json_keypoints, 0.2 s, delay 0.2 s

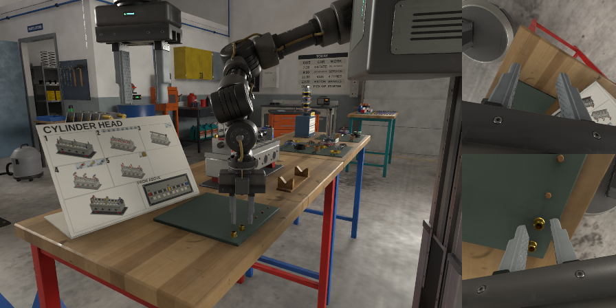R 367 2 30, 0 0 -100, -97 -25 0, 30. L 447 281 335, 0 1 -100, 100 5 0, 48. Base. Camera 196 679 343, 27 -94 -21, -96 -28 0
{"right": {"points": [367.0, 1.9, 150.3, 390.6, 8.3, 30.2, 342.7, -4.2, 30.3]}, "left": {"points": [447.2, 280.3, 455.1, 480.9, 282.7, 335.1, 413.4, 279.1, 335.1]}, "base": [0.0, 0.0, 0.000]}

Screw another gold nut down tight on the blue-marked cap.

{"right": {"points": [367.2, 1.8, 137.2, 390.9, 8.2, 17.2, 343.0, -4.1, 17.2]}, "left": {"points": [447.4, 279.9, 455.2, 481.1, 282.3, 335.2, 413.6, 278.8, 335.2]}}
